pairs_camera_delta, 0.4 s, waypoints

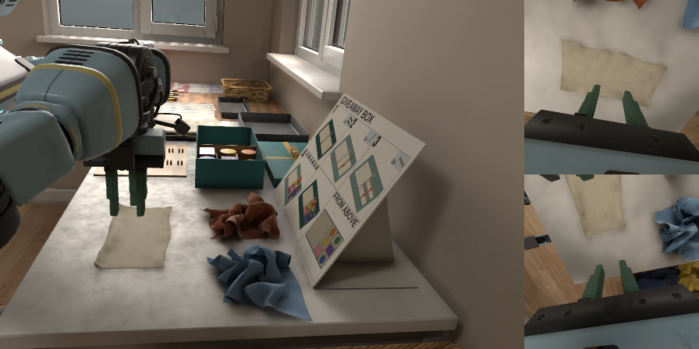R -207 50 682, -8 93 36, 99 2 16, 28. L -241 38 856, -8 93 35, 14 36 -92, 41. Base. Camera 444, 7 -93 -35

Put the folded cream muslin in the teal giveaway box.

R: position x=+0 y=+0 z=+0 | L: position x=-4 y=+54 z=+20 rotation rx=-0.3 ry=+0.1 rz=-0.4 grip=+1 | base forward=+0 left=+0 turn_left=+0.0
